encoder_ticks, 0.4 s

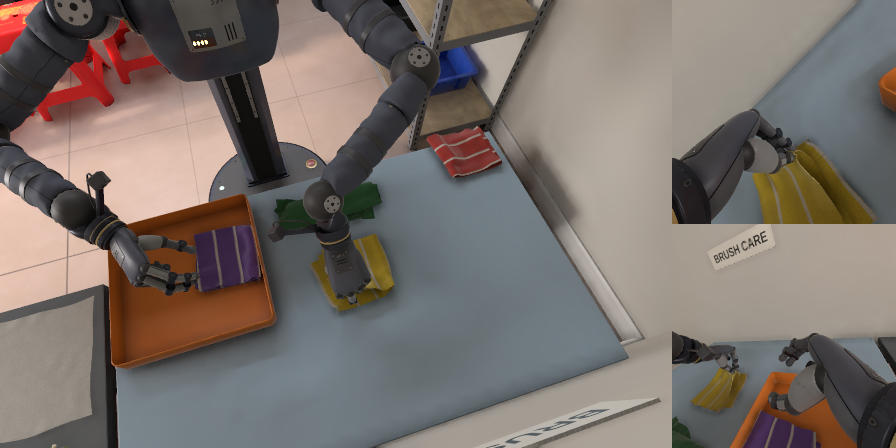R joints 37 62 -49 111 68 -20 56, 562 -160 172, 16 81 -57, 98 -4 22, 50, tips 14 14 124, 23 79 125, 6 79 125, -10 40 66, -21 39 59. L joints 77 26 -94 81 39 -63 68, 668 110 55, 7 9 -99, -100 2 -6, 0, tips 14 -39 125, 24 -50 126, 5 -50 126, -10 -43 56, -22 -42 51. Torso joints 658. Base. Camera 900 44 847, -44 11 -89, 30 95 -3
2473,2750,1494,3312,2820,1821,2682,50,14,14,124,23,79,125,6,79,125,-10,40,66,-21,39,59,2924,2344,978,2971,2495,1329,2819,0,14,-39,125,24,-50,126,5,-50,126,-10,-43,56,-22,-42,51,658,0,0,2048

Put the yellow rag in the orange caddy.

2473,2750,1495,3312,2819,1819,2684,50,14,13,124,23,79,125,6,79,126,-10,40,65,-21,39,60,2942,2404,990,3035,2519,1361,2842,0,17,-58,119,21,-42,122,5,-40,121,-11,-42,56,-21,-42,51,657,0,0,2048
